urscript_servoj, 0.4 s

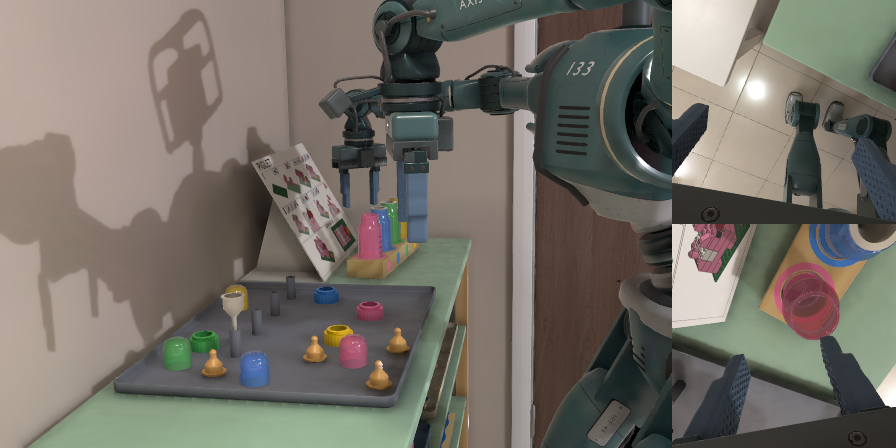R joints 88 83 -92 68 -89 86 -128, 395 -630 173, 0 -1 -100, -92 -40 0, 54. L joints -30 123 39 121 116 -79 48, 367 273 294, 0 0 -100, 0 -100 0, 110. Torso joints 387. Base. Camera 452 1205 468, 0 -98 -19, -100 1 -3
servoj([1.5434, 1.4432, -1.6110, 1.1906, -1.5540, 1.5012, -2.2322]) # right
rq_move(129) # right
servoj([-0.5315, 2.1509, 0.6854, 2.1138, 2.0321, -1.3804, 0.8385]) # left
rq_move(0) # left
set_torso([0.387])
set_base([0.000, 0.000, 0.0000])

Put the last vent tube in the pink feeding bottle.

servoj([1.5979, 1.3552, -1.6860, 1.3829, -1.5474, 1.4781, -1.9601]) # right
set_base([0.000, 0.000, -0.0002])
